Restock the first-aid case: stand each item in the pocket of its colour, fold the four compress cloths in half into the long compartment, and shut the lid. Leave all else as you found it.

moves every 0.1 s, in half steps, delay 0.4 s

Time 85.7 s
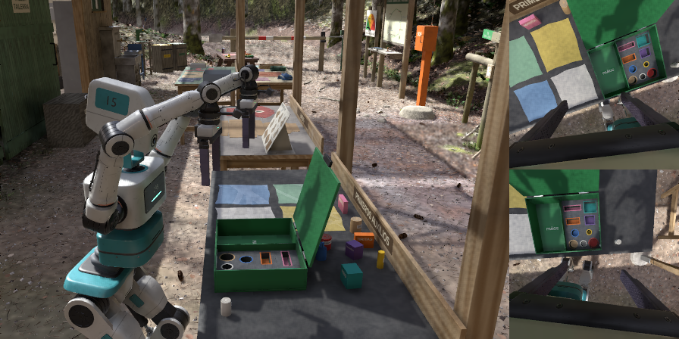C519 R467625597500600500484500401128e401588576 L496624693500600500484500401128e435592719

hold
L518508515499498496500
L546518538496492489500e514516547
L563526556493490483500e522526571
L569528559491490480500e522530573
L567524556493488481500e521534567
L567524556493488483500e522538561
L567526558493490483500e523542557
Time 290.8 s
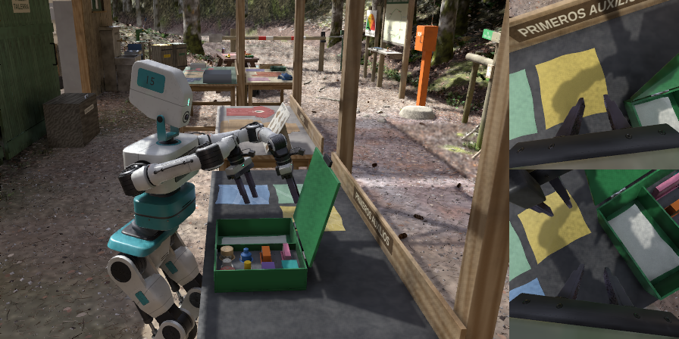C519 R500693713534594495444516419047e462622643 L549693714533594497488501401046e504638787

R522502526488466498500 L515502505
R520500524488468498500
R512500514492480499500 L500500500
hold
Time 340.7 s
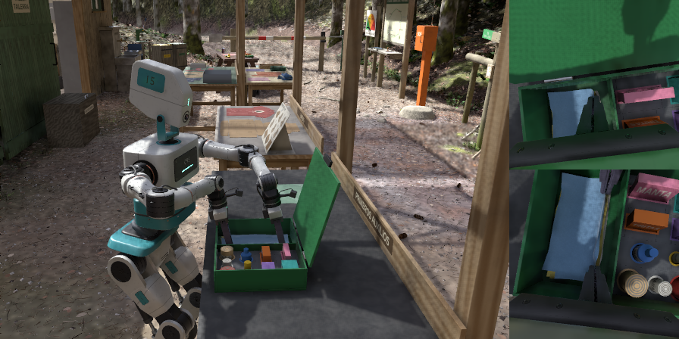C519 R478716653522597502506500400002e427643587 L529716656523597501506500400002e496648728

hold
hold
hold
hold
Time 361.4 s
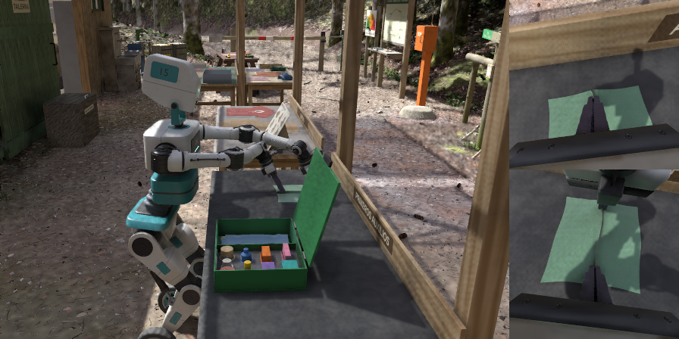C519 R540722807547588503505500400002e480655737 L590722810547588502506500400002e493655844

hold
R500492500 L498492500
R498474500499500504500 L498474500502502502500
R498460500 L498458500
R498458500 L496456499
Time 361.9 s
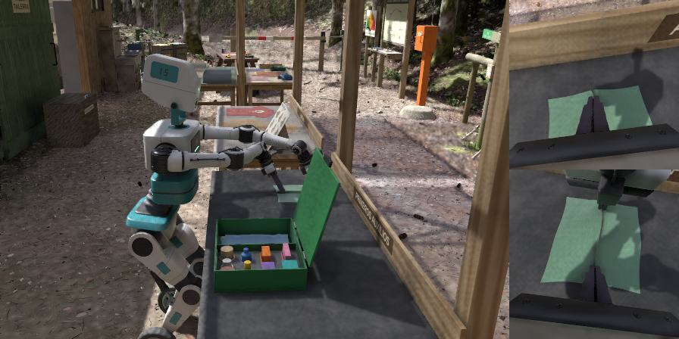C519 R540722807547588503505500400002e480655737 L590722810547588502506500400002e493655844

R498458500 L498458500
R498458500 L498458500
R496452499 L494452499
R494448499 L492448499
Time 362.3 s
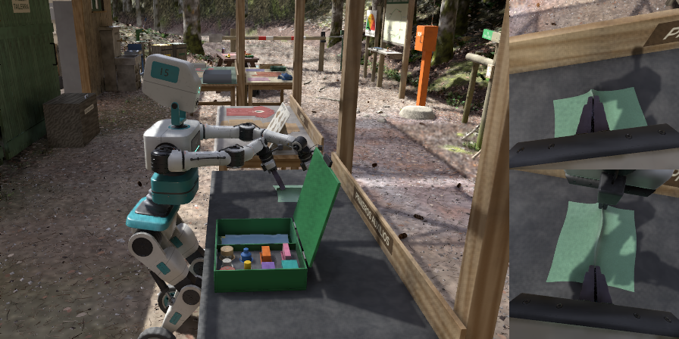C519 R540716807546589502505500400002e480652737 L589716810546589503505500400002e493653845

R492444501 L492444499
R492444501 L494446501
R490446500 L490446500
R486450500500498500500 L483448503500498500500
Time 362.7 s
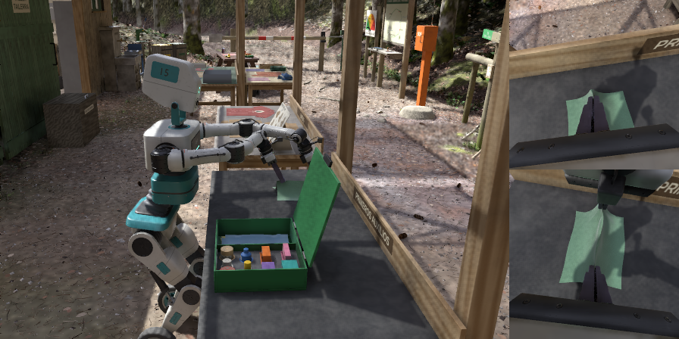C519 R539705807546589503505500400002e480647736 L588706810546589503505500400002e493648846

R472460495500490500500 L469460513500490500500
R459474491500482502500 L456474521500482502500
R451486488500478502500 L445488527500478502500
R445496487499476504500 L440496530500476502500
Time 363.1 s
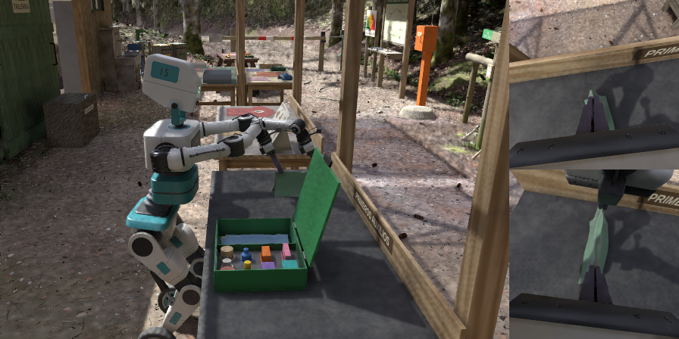C519 R537693807546589503505500400002e480640736 L586694810546589503505500400002e492642848

R445500489499476504500e507510457 L438502532500476502500
R447502491499476504500 L436500530500476502500
R451502492500476502500 L436500530500476502500
R451498490500478502500 L436500530502476502500
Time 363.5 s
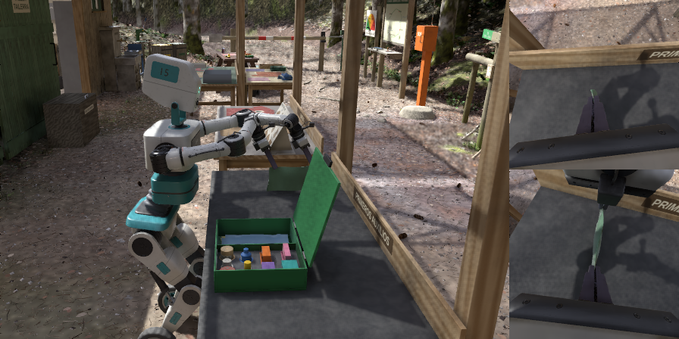C519 R528688805545589509519500402002e481637728 L576689814546589509518500402002e490637856

R451498490499478504500 L436500528502476502500
R453500492499476504500 L434500527500476502500
R455500492498476502500 L434500527500476502500
R455500492498478502500 L435500525499476504500
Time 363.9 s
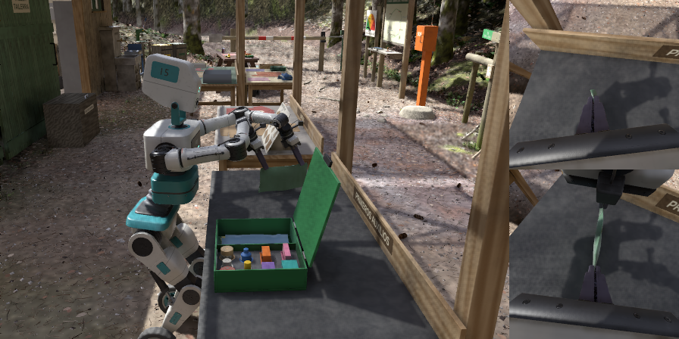C519 R516688803541590517537500407002e482638719 L562688821543589516536500407002e486636867

R457500493500478502500 L435500523499478504500
R457500493500478502500 L435500523500478502500
R459500493500478502500 L435500525500478502500
R462500496498480502500 L439498522500478502500
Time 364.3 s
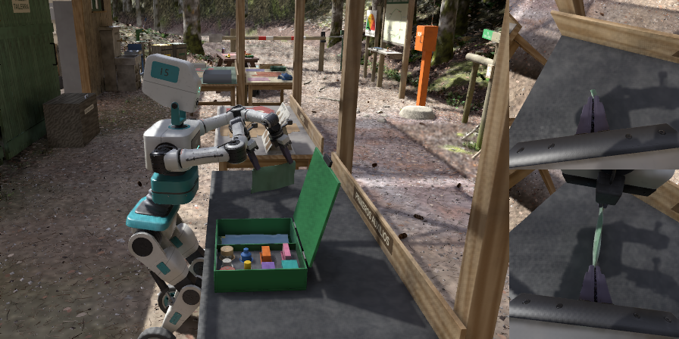C519 R506688801536590523553500415002e482639712 L548688827539589524552500414002e482635874

R476500498498488502500 L463500514502486502500
R492498499500496502500
L500502500
L500500500500500500500
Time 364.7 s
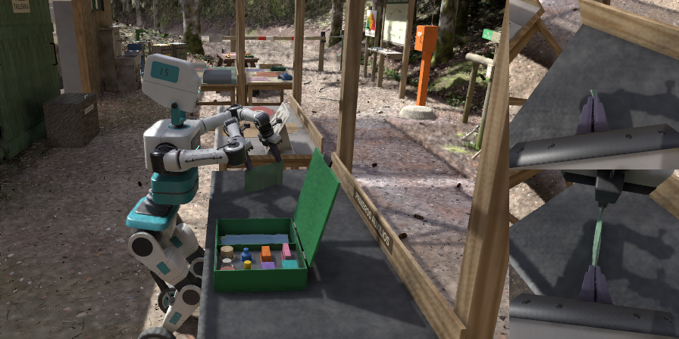C519 R497688800531591528566501425002e482639707 L534688833534589529565500424002e478635879

hold
hold
hold
hold
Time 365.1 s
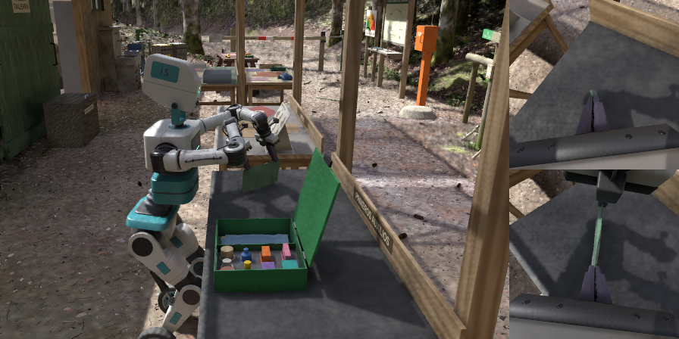C519 R495687799529591529568501427002e482640706 L531688834532589531568501427002e477635880

hold
hold
hold
hold
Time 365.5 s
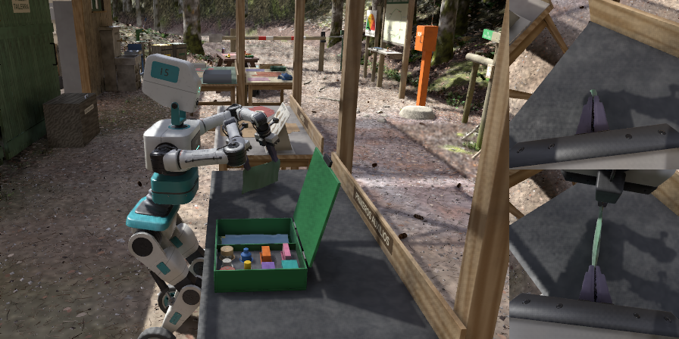C519 R495687799530591529568501427002e482640706 L530688834532589531568501427002e477635881

hold
hold
hold
hold
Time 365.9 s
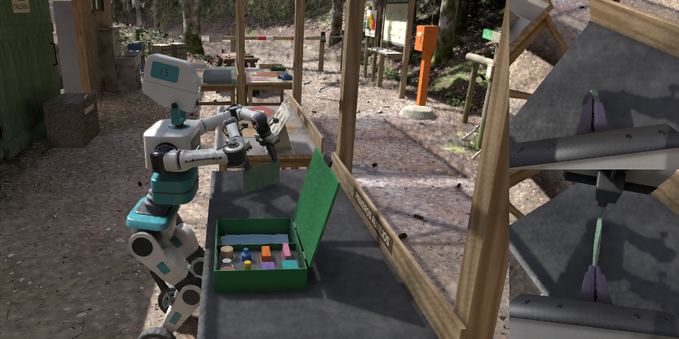C519 R495687799530591529568501427002e482640706 L531688834532589531568501427002e477635881

hold
hold
hold
hold
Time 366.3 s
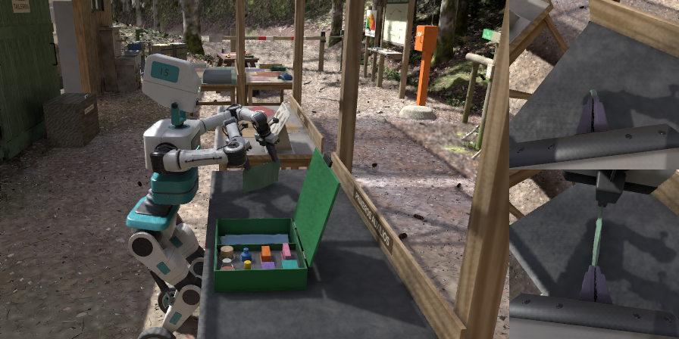C519 R495687799530591529568501427002e482640707 L531688834532589531568501427002e477635881

hold
hold
hold
hold
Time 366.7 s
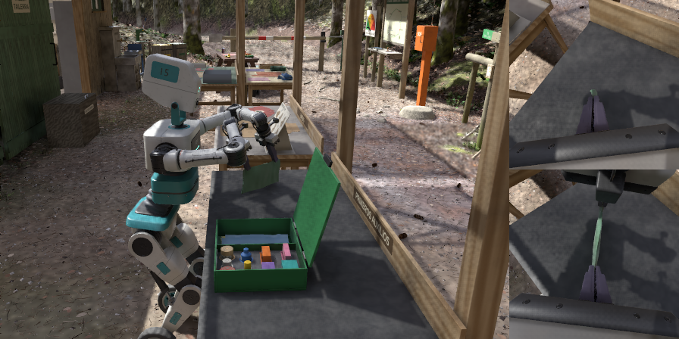C519 R495687799530591529568501427002e482640707 L531688834532589531568501427002e477635881

hold
hold
B498500499
B489500494
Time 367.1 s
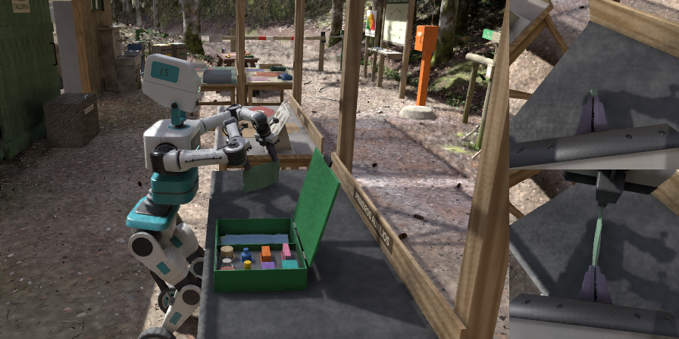C519 R495687799530591529568501427002e482640707 L531688834532589531568501427002e477635881

B474500485
B460501477
L496496497 B453501473
B453501473
B461501477
B476501486
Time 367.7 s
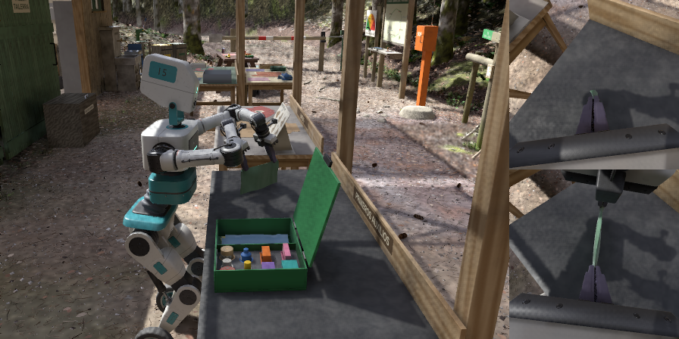C519 R491688798530591528567501426002e475640705 L527688831532590530567501425002e474635879

L502502502 B493500493
B502500490
B503500478
L500500498 B501500464
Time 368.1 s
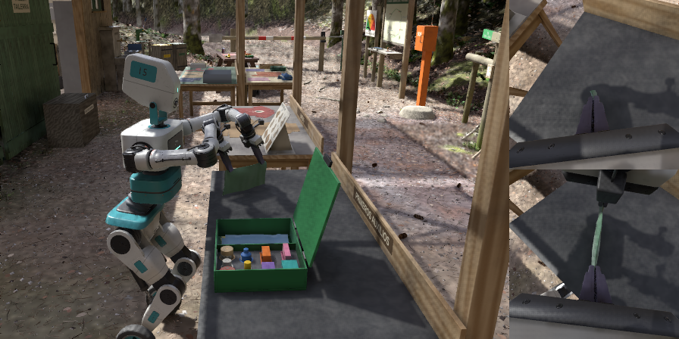C519 R471687793533591526561501421002e450640702 L511688823535589528560501420002e463635875

B500500452
R500500498 L501500496 B499500442
B499500435
R498500498 B499500429
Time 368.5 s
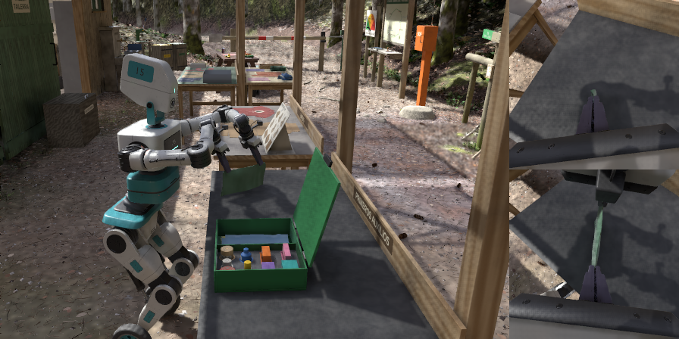C519 R471688789533591524557501418002e445640699 L511688818536589526557501418002e465635872

B500500426
B500500426
B500500429
B500500434
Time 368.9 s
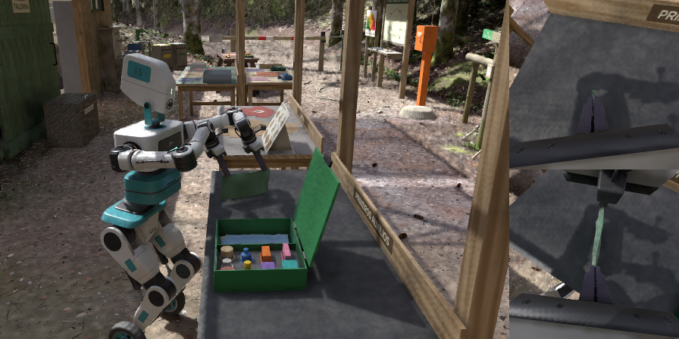C519 R471687772537591519543501410002e430640688 L516688794540589520543501410002e479635854

L500500500498502500500 B500500441
B500500450
B500500461
R502500502 L502500502 B500500474
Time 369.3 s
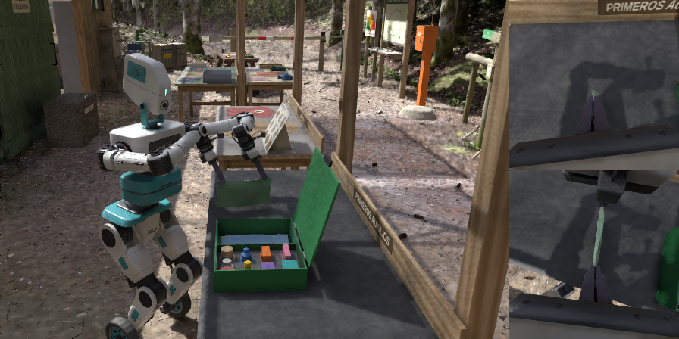C519 R466688750540591510522501402002e408640677 L515688761544589511521501402002e493635828

B500500488
R502500502 L501500504 B506500498
B519500501
L502502498500498500500 B535500500
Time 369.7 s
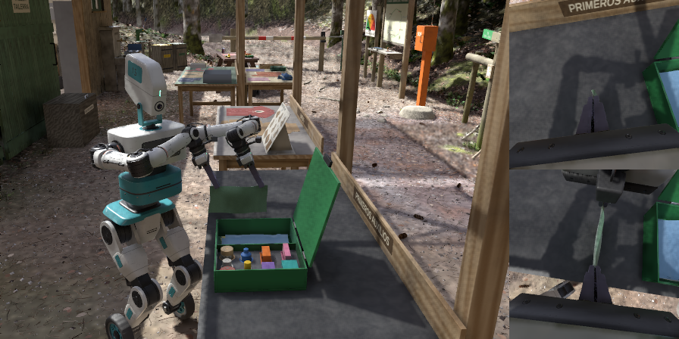C519 R461688736541591504506501400002e391640672 L510688739545589503505501400002e499635809

B547500499
L503502496502500500500 B552500499
L500500500 B551500500
B544500500
